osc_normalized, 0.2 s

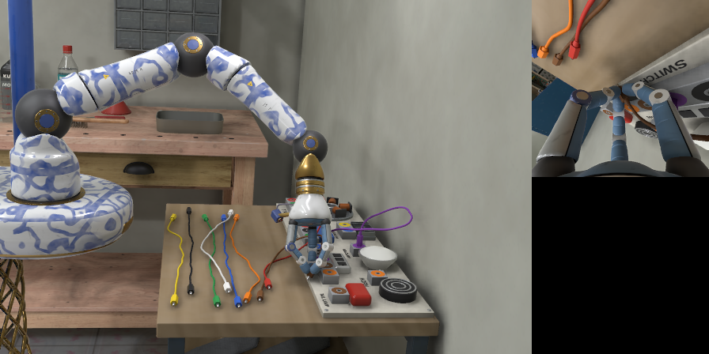R 634 -40 34, 10 -46 -88, 91 41 -11, 5, tips 0 -8 144, 11 5 146, -10 3 145. Base. Camera 665 -1264 562, -10 96 -27, 99 13 6

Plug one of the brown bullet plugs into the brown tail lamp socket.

[-0.009, 0.001, 0.025, 0.000, 0.000, 0.000, 0.90, 0.000, -0.008, 0.006, 0.000, 0.000, 0.000, 0.000, 0.000, 0.000, 0.000, 0.000, 0.000]
